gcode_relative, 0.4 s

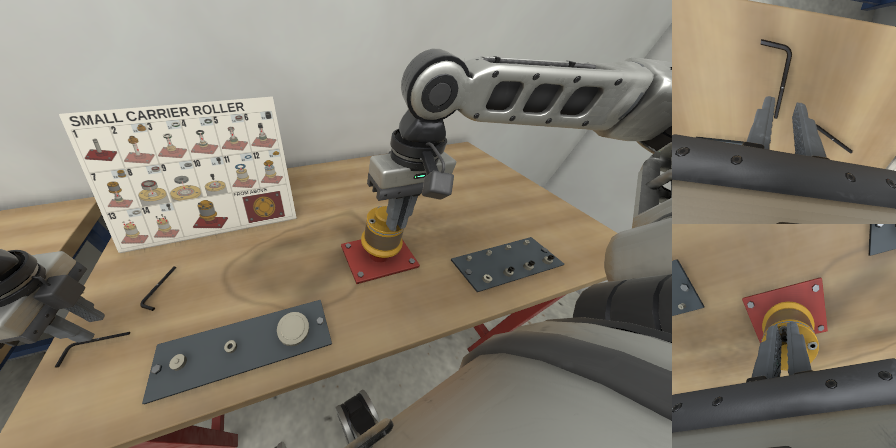R 321 -262 148, 0 0 -100, 20 98 0, 9. L 425 259 48, 0 0 -100, 97 -26 0, 22. Base. Camera 113 -37 421, 64 -32 -70, -45 -89 0

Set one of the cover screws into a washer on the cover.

T1 G91 G1 X0.0 Y-1.1 Z-1.1 A-0.3 B-0.1 C0.0 S0.0
